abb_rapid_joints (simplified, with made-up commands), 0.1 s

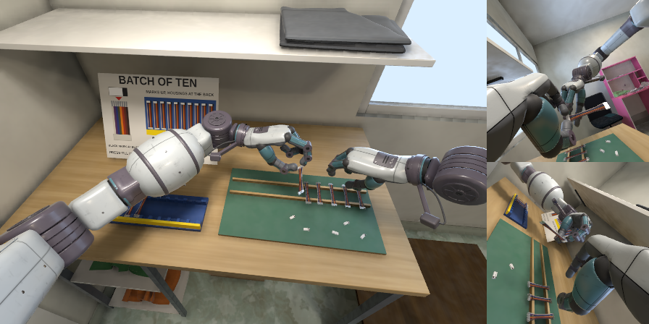R joints 125 80 -125 125 63 -8 -3, 617 -265 147, 43 16 -89, 47 80 37, 21, tips 22 27 153, 23 83 154, 8 55 92. L joints 74 24 -59 84 137 -60 -72, 632 -156 173, -34 -71 -62, 5 64 -77, 2, tips 24 -42 134, 27 -74 135, 9 -55 79. Torso joints 469. Base. Head 0 46. Camera 203 0 631, 70 0 -72, 0 -100 0
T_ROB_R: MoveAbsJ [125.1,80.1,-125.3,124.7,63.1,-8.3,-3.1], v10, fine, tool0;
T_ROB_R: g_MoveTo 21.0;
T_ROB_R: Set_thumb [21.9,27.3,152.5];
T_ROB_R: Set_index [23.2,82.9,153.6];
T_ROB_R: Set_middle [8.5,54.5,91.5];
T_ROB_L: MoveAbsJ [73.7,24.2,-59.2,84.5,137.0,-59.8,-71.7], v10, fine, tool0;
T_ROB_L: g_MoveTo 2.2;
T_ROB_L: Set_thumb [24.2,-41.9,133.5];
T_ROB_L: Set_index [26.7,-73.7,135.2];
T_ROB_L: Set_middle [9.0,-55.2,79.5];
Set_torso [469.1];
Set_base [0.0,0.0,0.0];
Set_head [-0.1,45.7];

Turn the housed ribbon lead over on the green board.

T_ROB_R: MoveAbsJ [131.1,79.7,-132.2,124.6,84.2,-4.7,-22.7], v300, fine, tool0;
T_ROB_R: g_MoveTo 21.3;
T_ROB_R: Set_thumb [21.4,31.0,152.7];
T_ROB_R: Set_index [22.8,83.9,154.2];
T_ROB_R: Set_middle [8.4,54.5,92.8];
T_ROB_L: MoveAbsJ [73.5,24.1,-59.3,84.3,137.0,-59.9,-71.8], v10, fine, tool0;
T_ROB_L: g_MoveTo 0.0;
T_ROB_L: Set_thumb [25.0,-47.6,131.2];
T_ROB_L: Set_index [27.1,-68.8,132.9];
T_ROB_L: Set_middle [9.0,-55.2,79.4];
Set_torso [470.1];
